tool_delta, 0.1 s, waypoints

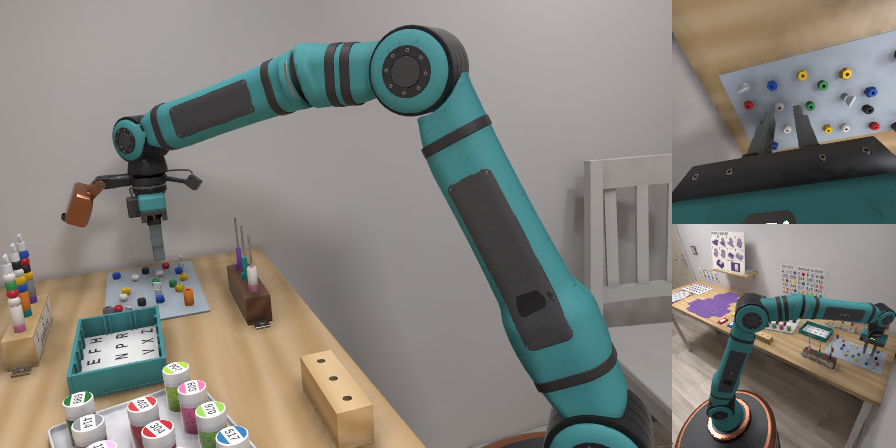R -367 321 1090, 0 100 0, 34 -1 -94, 27. Base. Camera 379, -1 25 97, 100 6 0

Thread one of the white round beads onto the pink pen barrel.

R496491506500500501500 B500499500
